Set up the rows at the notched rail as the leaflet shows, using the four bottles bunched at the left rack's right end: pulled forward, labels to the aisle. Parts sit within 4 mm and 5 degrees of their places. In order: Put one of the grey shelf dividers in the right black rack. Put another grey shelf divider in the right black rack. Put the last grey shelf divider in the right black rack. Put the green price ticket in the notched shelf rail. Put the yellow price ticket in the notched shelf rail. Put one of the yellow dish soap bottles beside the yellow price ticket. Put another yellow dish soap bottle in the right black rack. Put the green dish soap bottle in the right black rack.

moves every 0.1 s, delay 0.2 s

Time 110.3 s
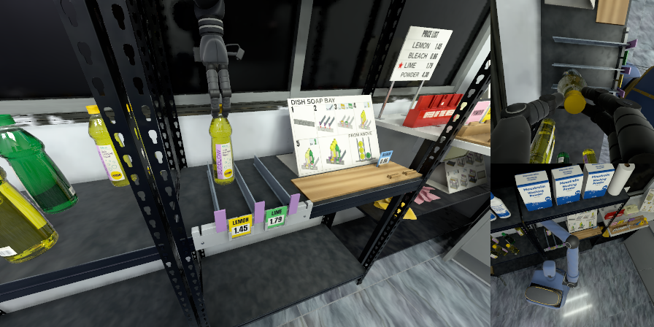C529 R476524372502600496531496405033t500471676i515527678m485526677e546439283 E514529

Rm500505501
hold
R500492499t500499501
R501482499
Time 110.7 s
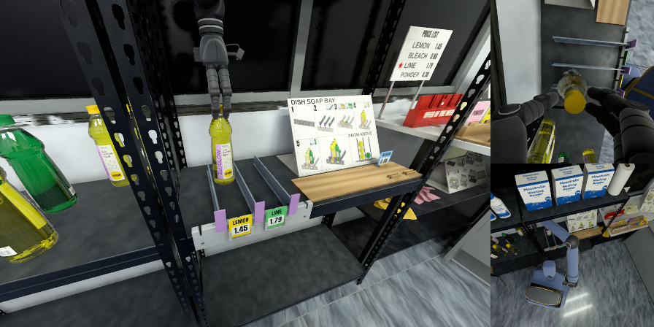C529 R476524372502600496531496405049t500464676i515536678m485536678e546439283 E514529

R501475497
R502474494
R507481485
R513490475
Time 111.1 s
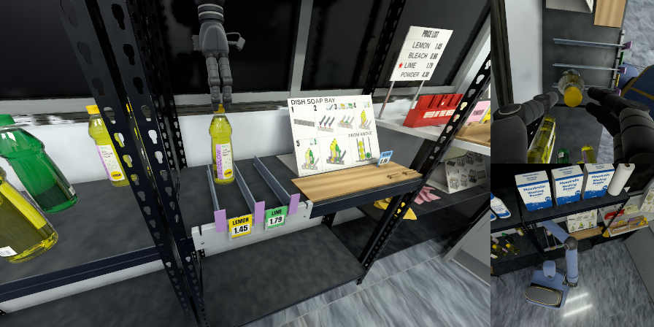C529 R477515371502600496531496405050t500463677i515536678m485536678e542436277 E514529

R520496462
R525498451
R528498444
R529498442
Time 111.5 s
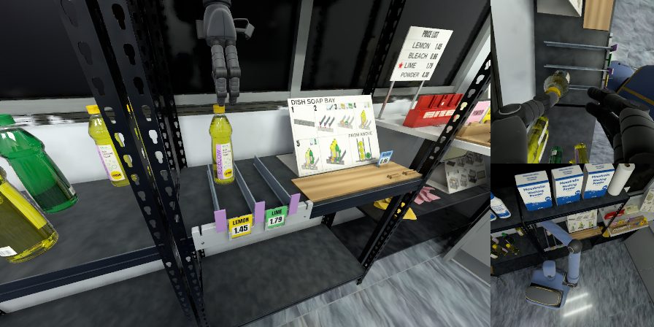C529 R485513356502600497531496405050t500463677i515536678m485536678e557432269 E514529

R528498442
R527498442e550497469
R526494442e544498465
R525489442e539498462
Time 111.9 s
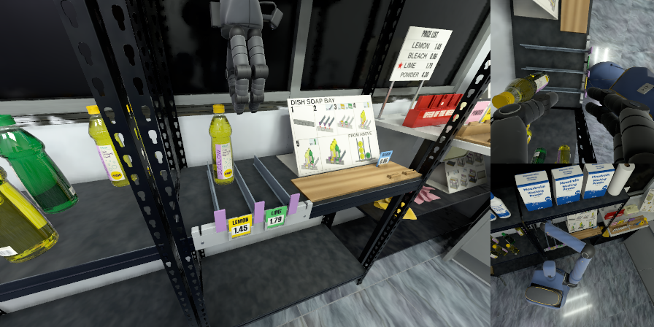C529 R496513335502600498531497405050t500463677i515536678m485536678e576430261 E514529

R524485443e534499459
R522481443e529498455
R521481445e524499454
R519482449e519499456
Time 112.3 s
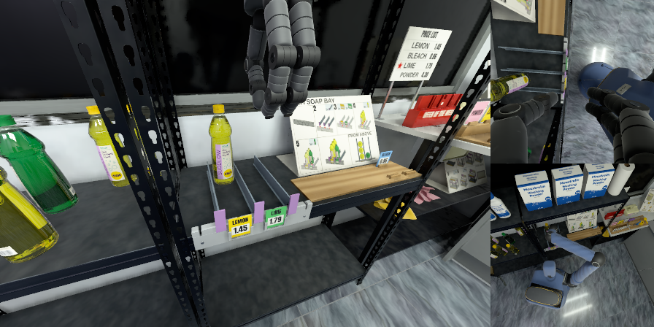C529 R508507308501600498531498405050t500463677i515536678m485536678e597429240 E514529

R514485460e514501467
R509489472e510502482
R504494485e505501493
hold
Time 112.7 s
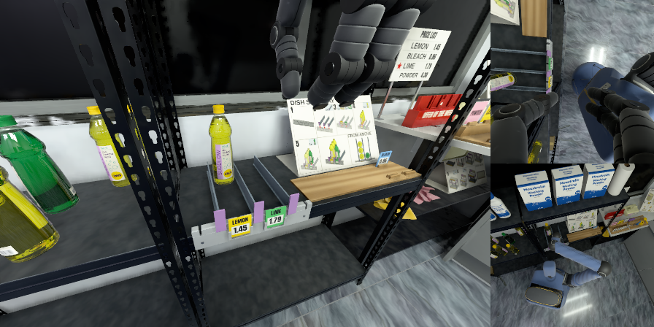C529 R515501291501600498531498405050t500463677i515536678m485536678e605430226 E514529

R498499498
hold
R499499499
hold
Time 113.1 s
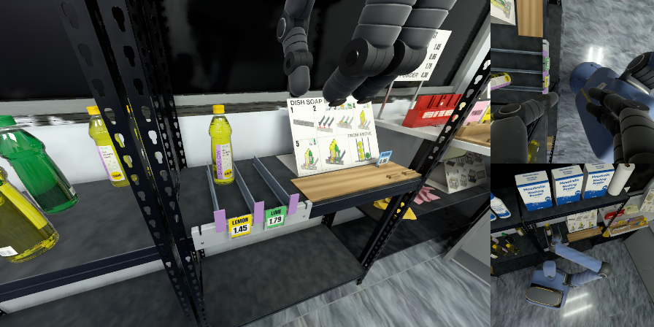C529 R516501289502600497531496405050t500463677i515536678m485536678e605430226 E514529

hold
R498499500
hold
R498499500
hold
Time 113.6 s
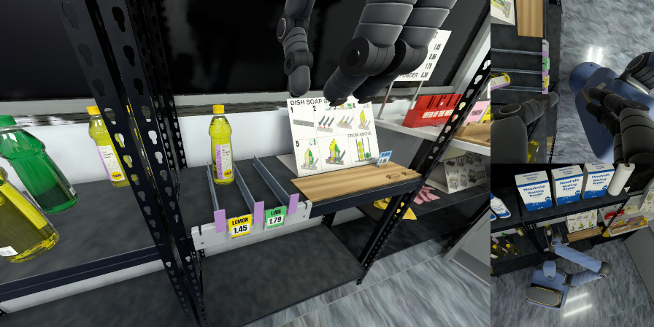C529 R516501290502600496531496405050t500463677i515536678m485536678e605430226 E514529

hold
hold
B498505501
B493513503
B489521504
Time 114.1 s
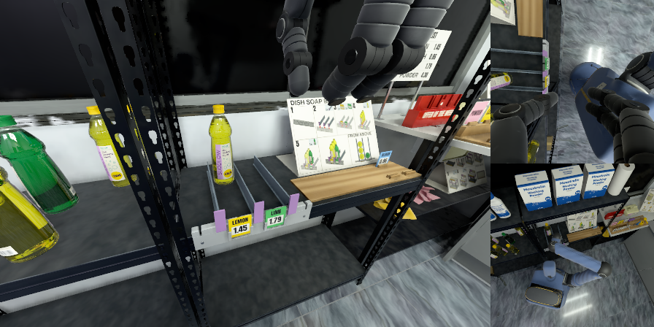C529 R515501290502600496531496405050t500463677i515536678m485536678e604430226 E514529

B485529506
B481537507
B477544509
B474549510
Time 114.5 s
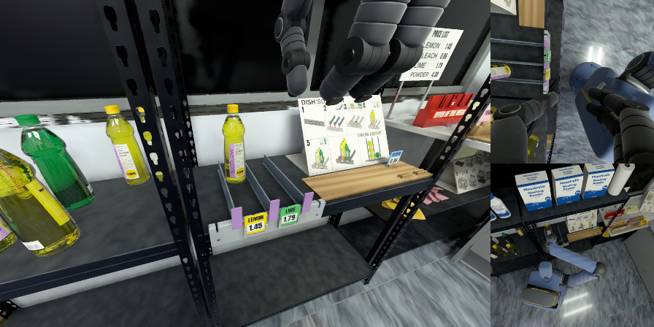C529 R515501290502600496531496405050t500463677i515536678m485536678e604430226 E514529

B472554511
B470559512
B468562512
B467563513
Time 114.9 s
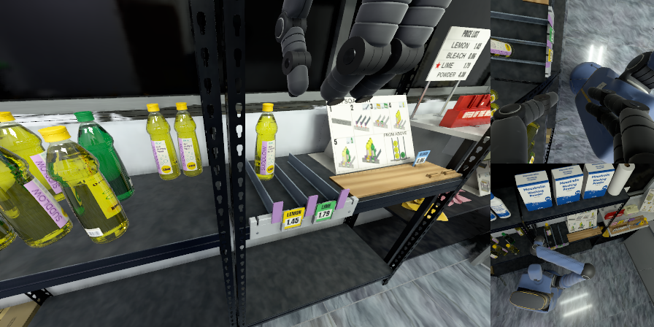C529 R515501290502600496531496405050t500463677i515536678m485536678e607430226 E514529

B467563513
B467563513
B468561512
B470558511
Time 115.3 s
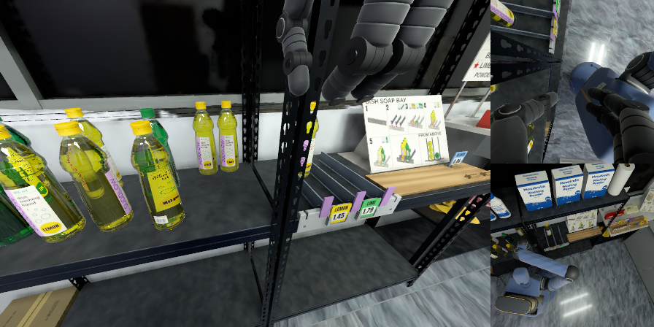C529 R515501290502600496531496405050t500463677i515536678m485536678e604430226 E514529

B472554511
B475548510
B478542509
B481536507
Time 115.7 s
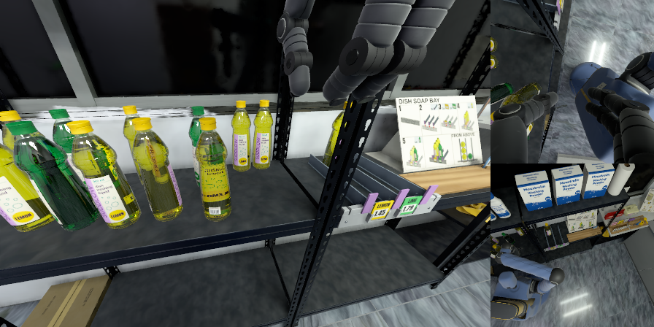C529 R516501290502600496531496405050t500463677i515536678m485536678e605430226 E514529

B485529506
B490520504
B494512502
hold
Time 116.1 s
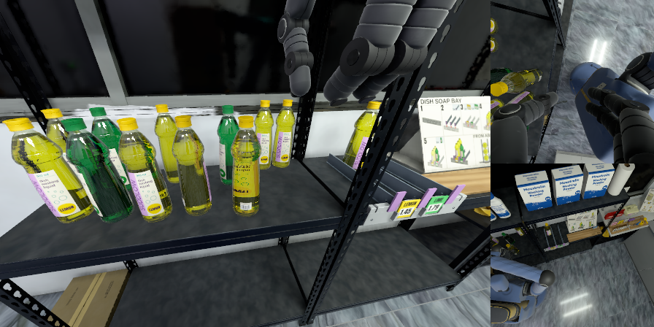C529 R516501290502600496531496405050t500463677i515536678m485536678e605430226 E514529

hold
hold
hold
R498502510500509500500e499500502
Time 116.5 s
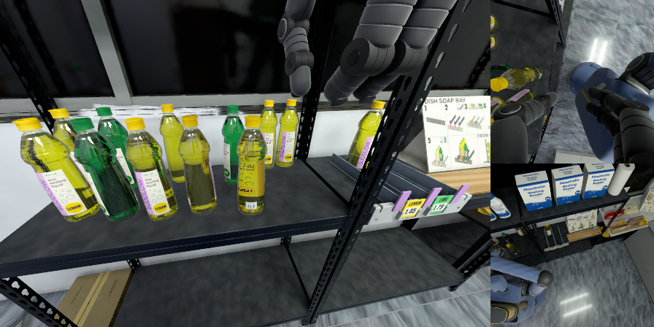C529 R516501290502600496531496405050t500463677i515536678m485536678e605430226 E514529

R499507522501520500500e499501512
R500512537501532500500e499503524
R501515547502540500500e498503530
R501516554502545500500e497506538
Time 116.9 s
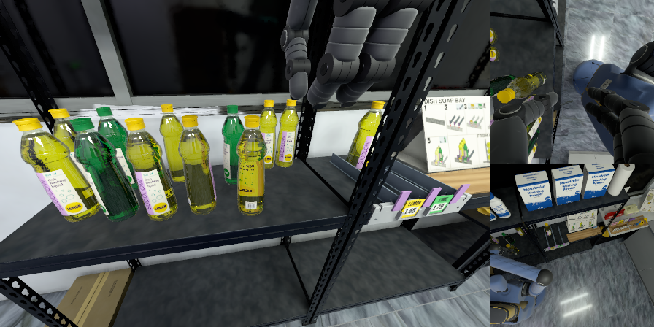C529 R516503296501600496512496401050t500463677i515536678m485536678e604430228 E514529

R501516556502545500500e493505537
R501513559502539500500e486503532
R500509560503531499500e482502533
R500505560503521499500e480503535
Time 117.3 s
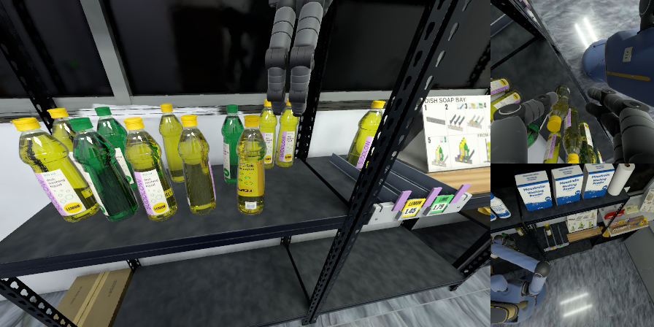C529 R517511323500600497445497416050t500463677i515536678m485536678e598431245 E514529

R500503560502512500500e476503534
R500501560501507500500e466499524
R500500560502505499500e460498521
R499498559502504499500e461501526
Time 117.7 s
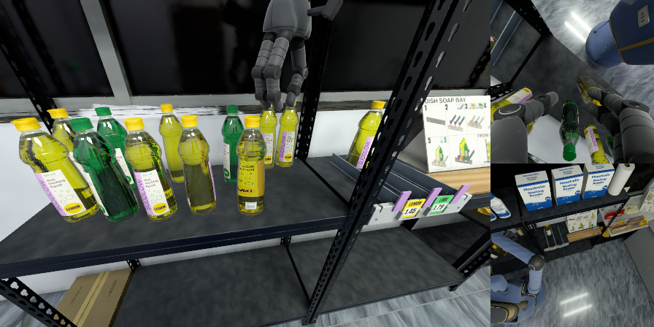C529 R517513345500600498429498430050t500463677i515536678m485536678e590432256 E514529

R499499559502504500500e463507532
R500499560502504500500
R500499559502504499500
R499499556502504499500
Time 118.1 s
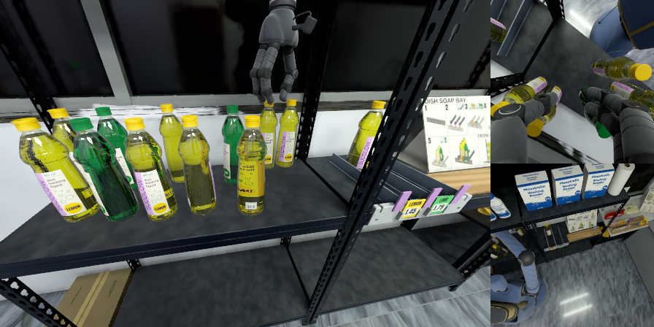C529 R518513374499600498423498436050t500463677i515536678m485536678e568433271 E514529

R499499552502503499500
R500499540502502499500
R499498527
R499497512501501500500
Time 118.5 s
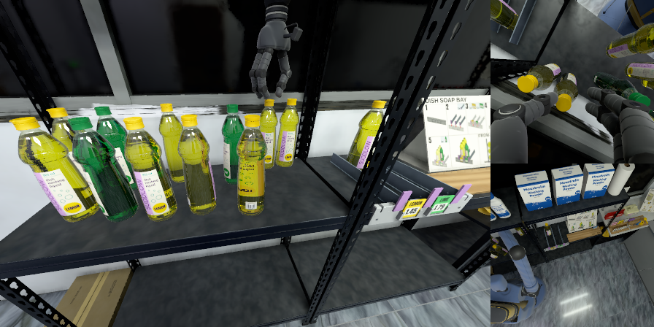C529 R518513395500600498420499440050t500463677i515536678m485536678e550440284 E514529

R499497503
hold
hold
hold
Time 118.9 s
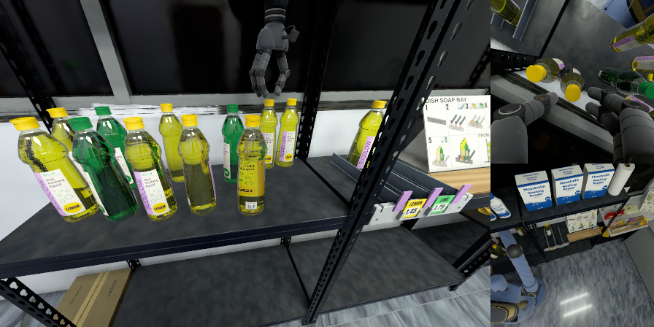C529 R518513399500600499419499441050t500463677i515536678m485536678e547441287 E514529

hold
R497499499
hold
hold
hold
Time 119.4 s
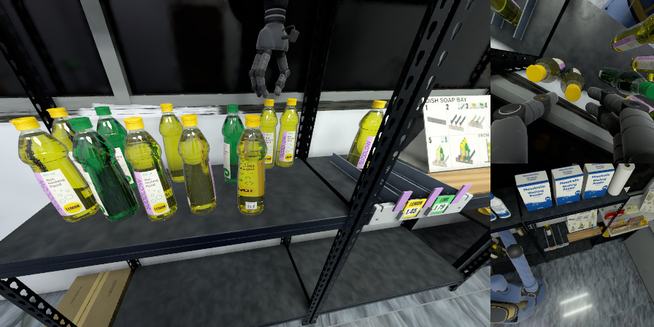C529 R518513399500600499420499441050t500463677i515536678m485536678e548441287 E514529

R499506498501500500500
R499513497
R500517498
R499518499
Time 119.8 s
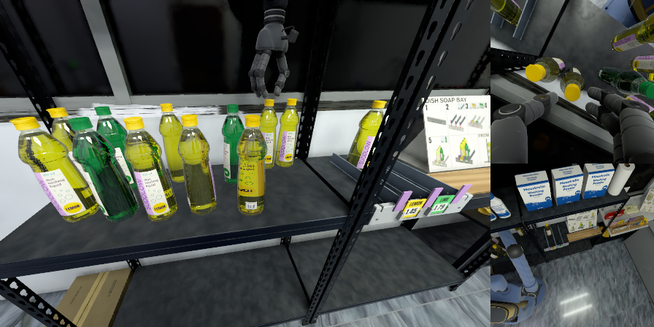C529 R518515399500600500420500441050t500463677i515536678m485536678e552442287 E514529

R498516499
R498513499
R498507499
hold
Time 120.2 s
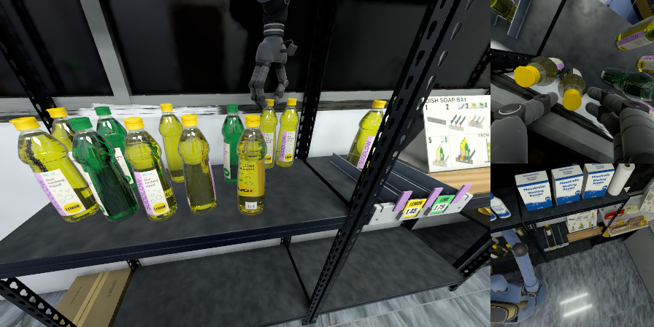C529 R518522398500600500420500441050t500463677i515536678m485536678e558443289 E514529

hold
hold
hold
Rt500509500i500492501m500491500
R499499499t500513500i500489501m500488500
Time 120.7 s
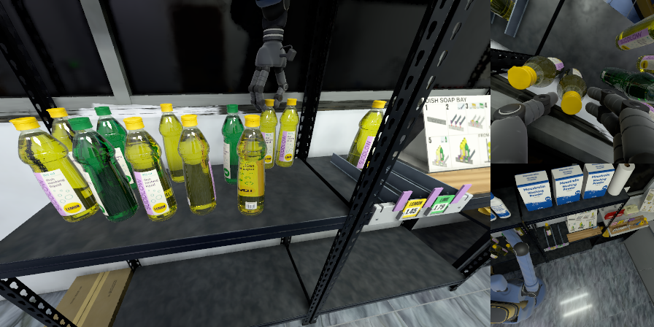C529 R518524398500600500420500441050t500463677i515536678m485536678e559444290 E514529

Rt500513500i500488500m500488500
Rt500513500i500487500m500487500
Rt500503499i500498499m500499499
Rt500508496i500495497m500495497
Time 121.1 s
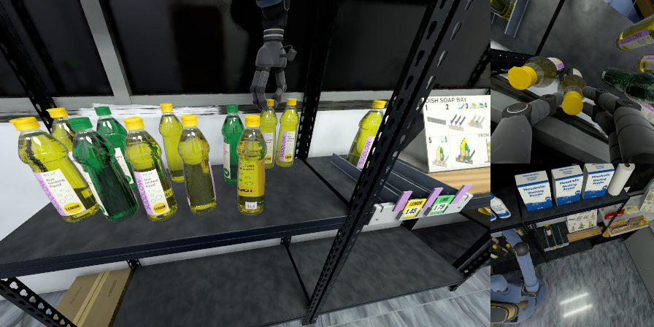C529 R518524398500600500420500441027t500475677i515525678m485524678e560444290 E514529

Rt500517492i500490495m500489495
Rt500522490i500485494m500484494
R499496499
R499492499t500522491i500483495m500482494
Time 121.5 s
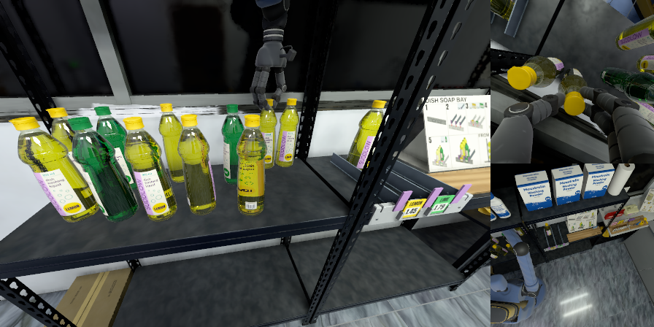C529 R518524398500600500420500441021t500479676i515522677m485522677e560444290 E514529

R499488497500499500500
R500485494i500483494
R501485488499499501500t500520491m500481493
R501482481499498501500
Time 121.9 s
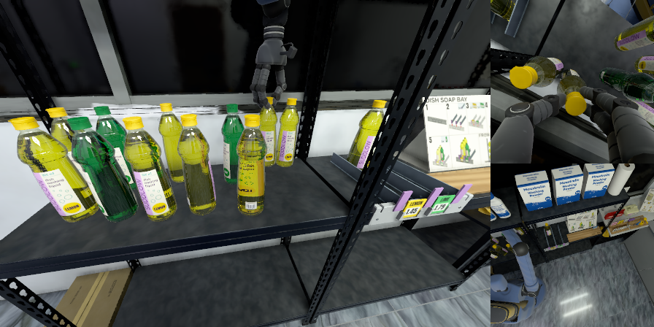C529 R518522398499600499420499440019t500480676i515521678m485522678e559443289 E514529

R502483473499496501500
R503486465500495500500
R504492458499495500500e529488474
R504494453499494500500e533489471
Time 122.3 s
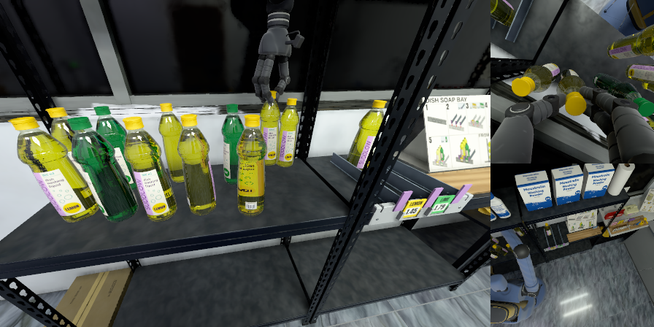C529 R519516387498600499423498436019t500480676i515521678m485522678e565438280 E514529

R504495450499494500500e534490470
R504495448499494500500e533492469
R504495448499493500500e532494469
R504496449499493500500e530495468
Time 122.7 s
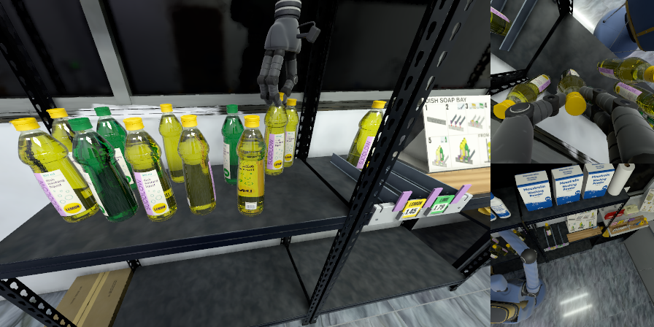C529 R521516366498600498429498430019t500480676i515521678m485522678e580434267 E514529

R504495449499493500500e529496468
R504494449499493500500e528497468
R504494449499491500500e525498467
R504493450498487500500e522498466
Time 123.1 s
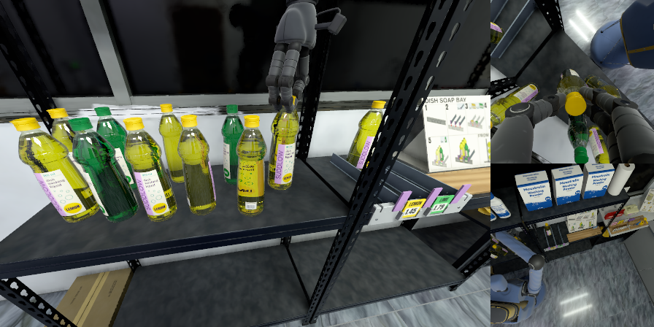C529 R523516347499600499436498423019t500480676i515521678m485522678e591432257 E514529

R504491451498483500500e518497464
R503489454499480500500e519500471
R502488455499476500500e519502475
R502488457499472500500e514500471
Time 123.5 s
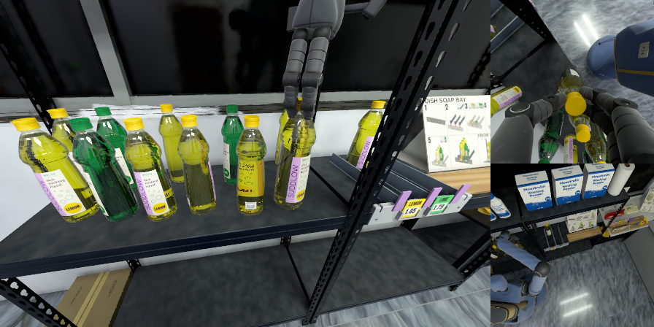C529 R526514324499600498457498410019t500480676i515521678m485522678e603432240 E514529

R502488456499470500500e509498464
R501488455498469500500e511500468
R500490456499471500500e516505479
R500491459499474500500e519507487
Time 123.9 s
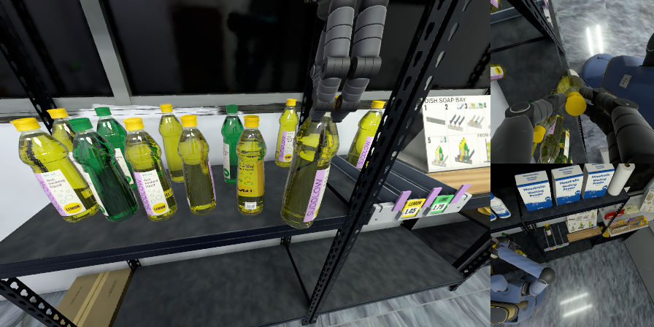C529 R528510306500600498498498400019t500480676i515521678m485522678e609432227 E514529

R500493464499478500500e516507491
R499494470498482500500e512506493
R498495478499487500500e508504495
R498496486499491500500
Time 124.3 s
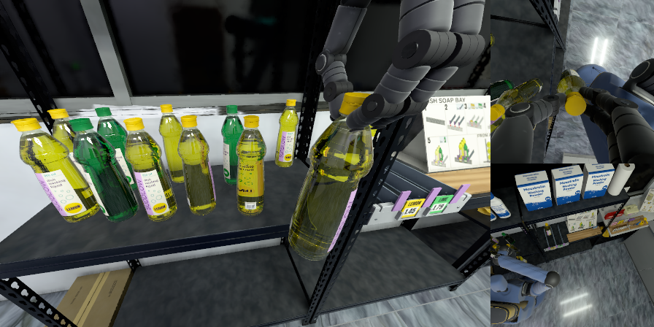C529 R528509292501600498528498404020t500480676i515521678m485522678e616435223 E514529

R498496492
R498496496499498500500
hold
hold
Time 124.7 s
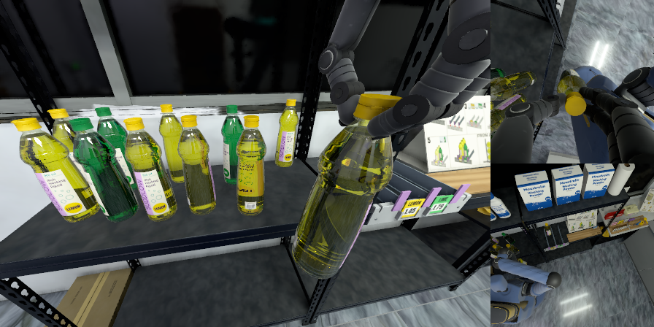C529 R528509286501600497538497408019t500480676i515521678m485522678e618436221 E514529

hold
B501499500
B503493499
B507485497
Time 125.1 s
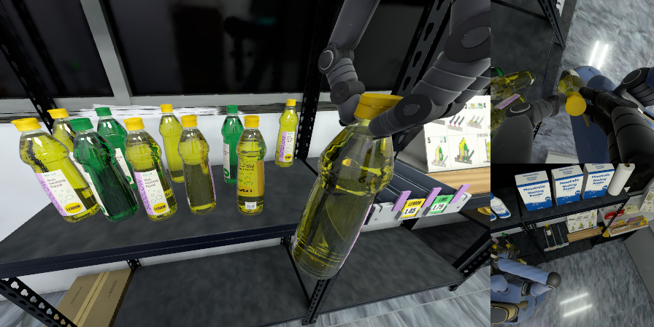C529 R528509286501600497538496408019t500480676i515521678m485522678e618436221 E514529

B512477495
R501497500 B516469493
B519461491
B521455490
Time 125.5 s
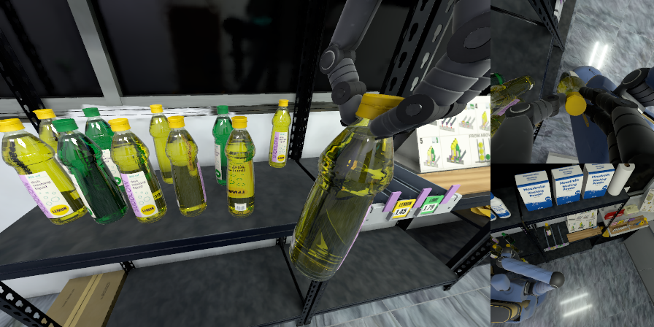C529 R529509287501600496538496408019t500480676i515521677m485522678e619436221 E514529

Rt500519492 B524449489
B527444489
B529441488
B530438487
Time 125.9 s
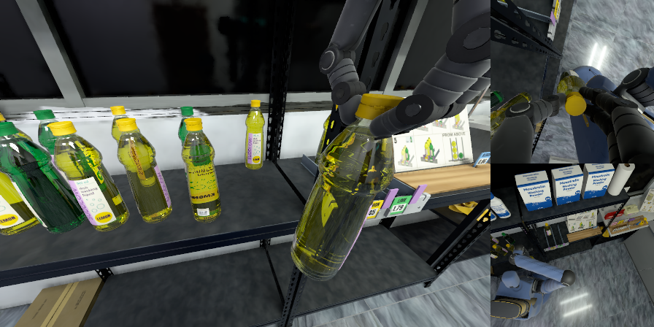C529 R528509286501600497538496408019t500480676i515521678m485522678e615436221 E514529

R498496499 B530436486
B531436486
B530437487
B529439487
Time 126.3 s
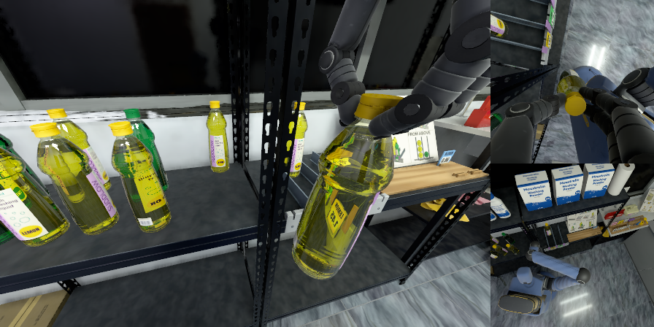C529 R528509286501600497538496408019t500480676i515521677m485522678e614436221 E514529

B528442488
B527446488
B524451489
B521457491
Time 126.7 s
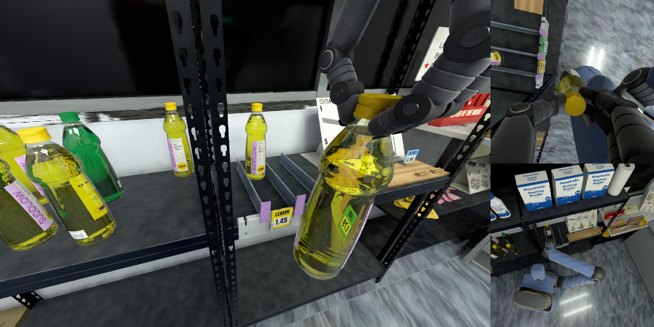C529 R528509286501600497538496408020t500479676i515521677m485522678e617436221 E514529

B517464493
B514471494
B510479495
B506488497
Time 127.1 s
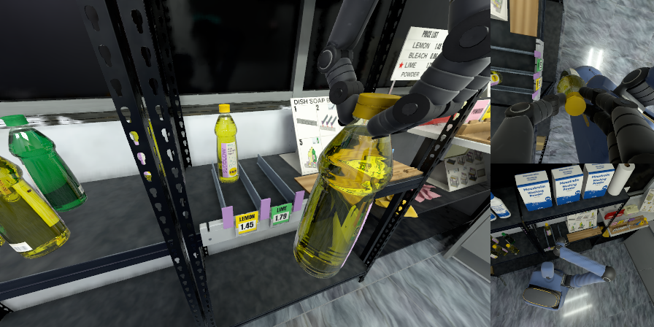C529 R528509286501600497538496408020t500479676i515521677m485522678e617436221 E514529

hold
hold
hold
hold
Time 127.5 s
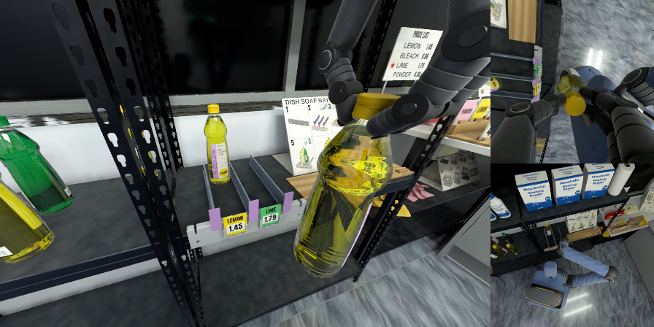C529 R528509286501600497539496408019t500479676i515521677m485522678e617435221 E514529

R498496501500501500500
R493496503500502500500
R488495505500504500500
R485495508500506500500
